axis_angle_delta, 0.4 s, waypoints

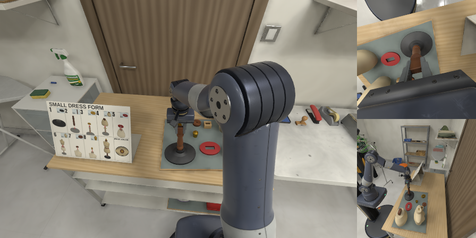R 480 192 1002, 0 0 -100, -8 100 0, 23. Base. Head 5 46. Camera 21 161 1555, 69 6 -72, 9 -100 0

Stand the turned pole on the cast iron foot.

position: -0.1 0.0 -1.1; gripper: 0.0
head: -0.1 0.0
